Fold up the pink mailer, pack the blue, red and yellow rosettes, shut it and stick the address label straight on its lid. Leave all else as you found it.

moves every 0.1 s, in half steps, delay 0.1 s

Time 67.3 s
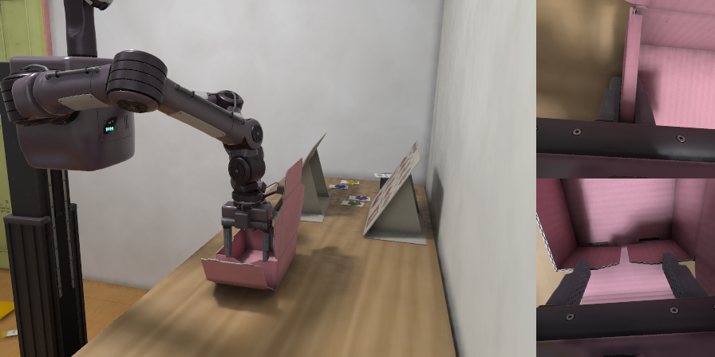C513 R485608500501600501597499474081e439506453 L505624553544589489475500403009e463528627

hold
R495504494499500502464 L503520500
R491482492500504503500 L503512502
R477450481507528500500 L504510501
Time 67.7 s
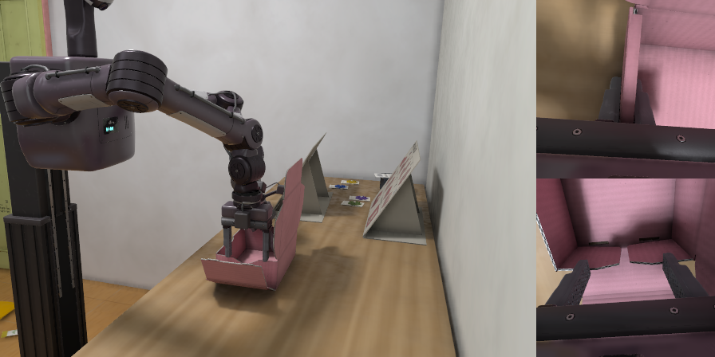C513 R485608500500600500597500474082e439505452 L505624553544589488475500403009e463528628

R462424471514552498500 L504508501
R457430460519564501500e434482420
R463446455521568505500
R474460453520568507500
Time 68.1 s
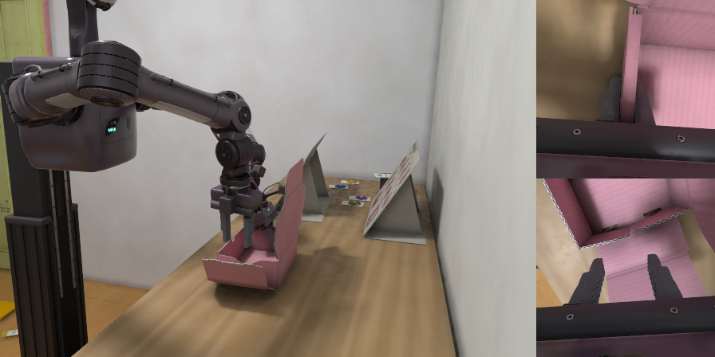C513 R479595493502600509583503444045e428501438 L506624553544589488474500403009e463528628

R481472450520566507500
R486482446516566509500
R491490440514568512500
R497496437510568514500e459510474
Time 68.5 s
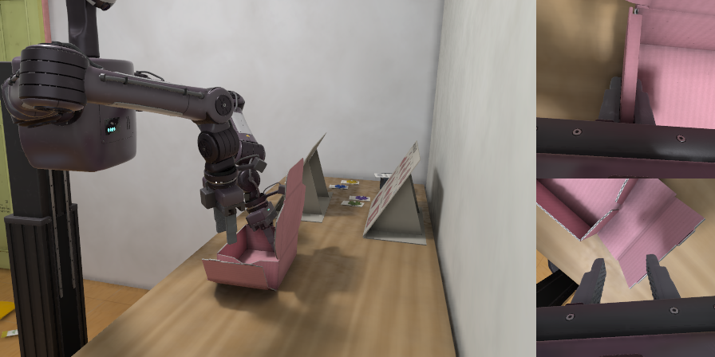C513 R474588482505598522545517412045e412504424 L506624553544589488474500403009e463528628

R501502432507568515500e468506483
R502504431506566516500
R501506435506562516500
R500504461503540509500
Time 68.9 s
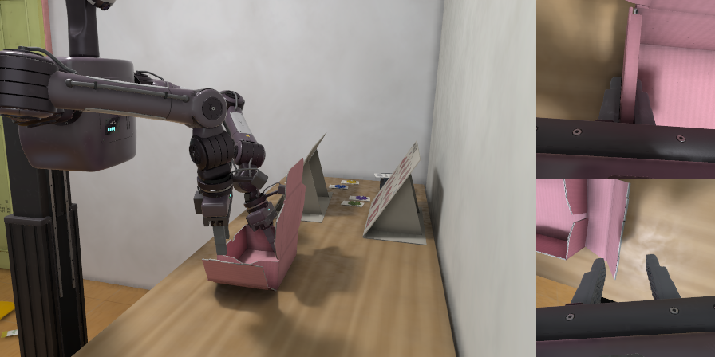C513 R474588467507597525493525404045e404507419 L506624553544589488474500403009e462528628

hold
R500500503
hold
R499506502
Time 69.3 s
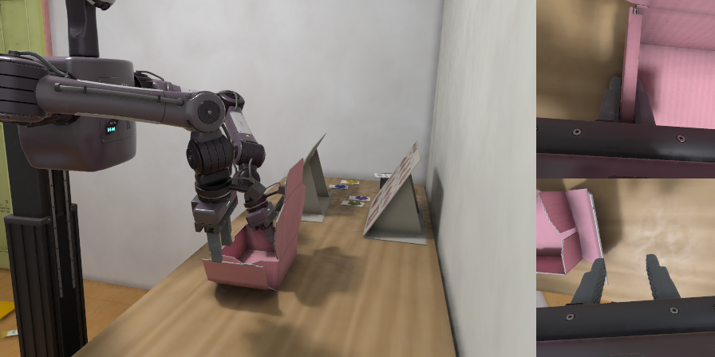C513 R475589462507596525475526407045e402508418 L506624553544589488474500403009e462528628

R500544503
R505582503
R509594508503500500500e528530512
R513584516507500497500e528528512 Le502500497
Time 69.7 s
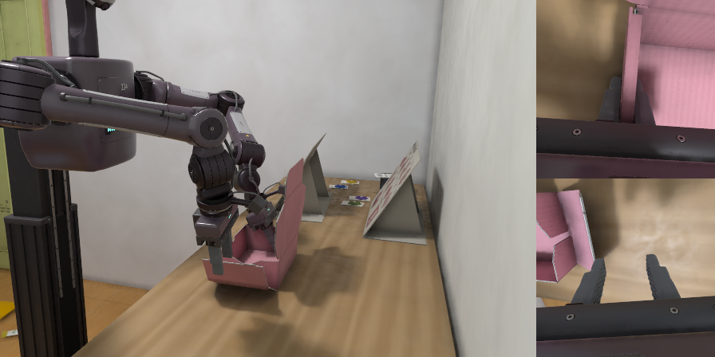C513 R475598462507597525475526407045e404511419 L506624553544589488474500403009e463528628

R519560535516500494500
R521536551525502493500
R522510566520502492500
R522488576513502492500
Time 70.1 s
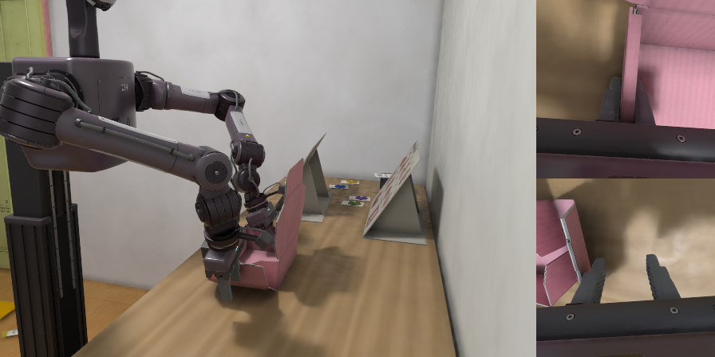C513 R479613469509593536476538411045e408518421 L506624553544589488474500403009e463527628

R524468580509504487500
R527460580510506482500e509500504
R528464565507508480500
R525476552502510480500
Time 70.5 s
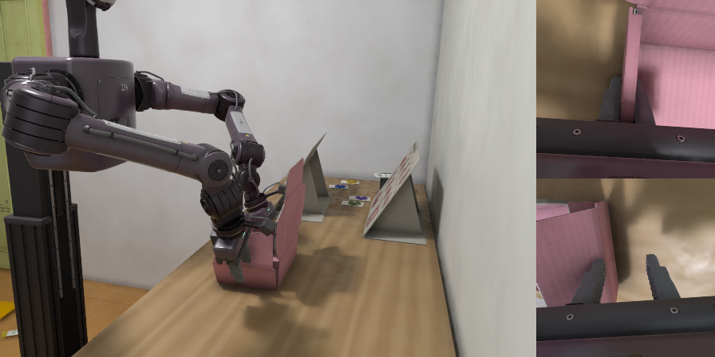C513 R485608485519588544477547415045e409519422 L506624553544589488475500403009e463527628

R517494539498512479500
R510508534495512479500
R505518528487512481500
R503522524479510485500
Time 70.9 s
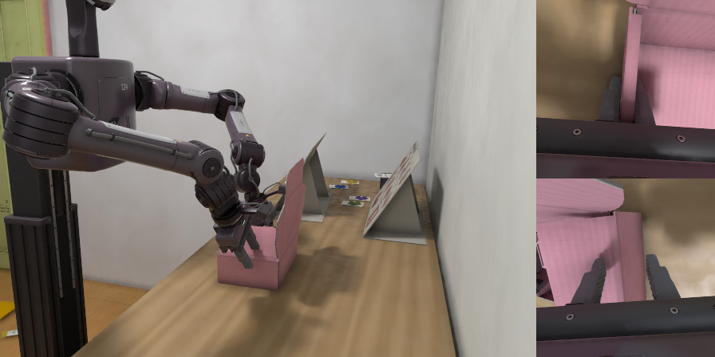C513 R489605495536584540478550416045e409521422 L506624553544589488475500403009e463527628

R503522527478508490500
R507522532479504495500
R508526527474502499500e562498543
R509530516468502500500
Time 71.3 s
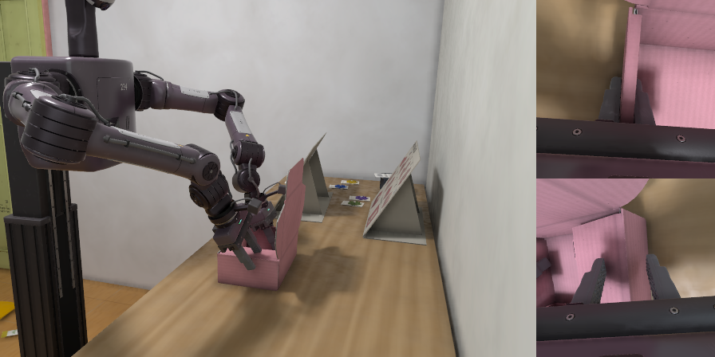C513 R490609500546585525476539411045e416524426 L506624553544589489475500403009e463527628

R505532506466502500500
R503534500464502502500
R501534496463502501500
R499530494464502502500
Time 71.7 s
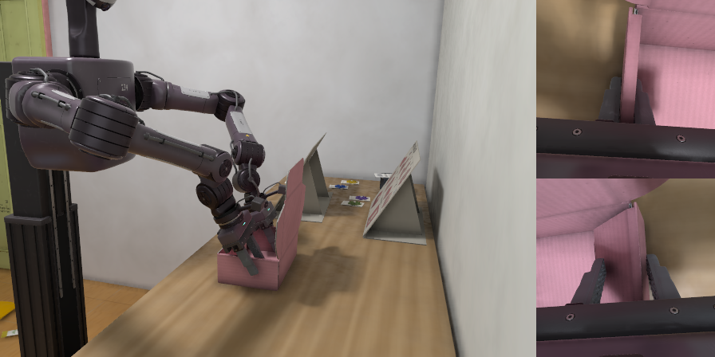C513 R492616502546589503475516405045e429524438 L506624553544589488475500403009e463527628

R498518496479500502500
R498506499492500501500
hold
hold
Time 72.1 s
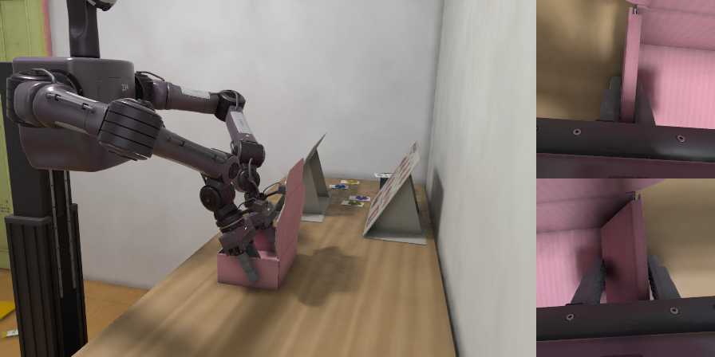C513 R492620502546588488474500403045e436526447 L506624553544589488475500403009e463527628

R496502492500500500460
R495502487500500500460
R495502482500500500460
R494502484500500500460
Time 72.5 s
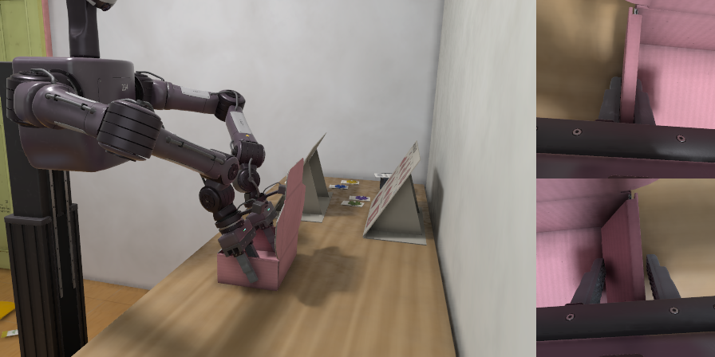C513 R492620500545588488474500403043e435526446 L506624553544589488475500403009e463527628

R496502485498500499470
hold
hold
hold
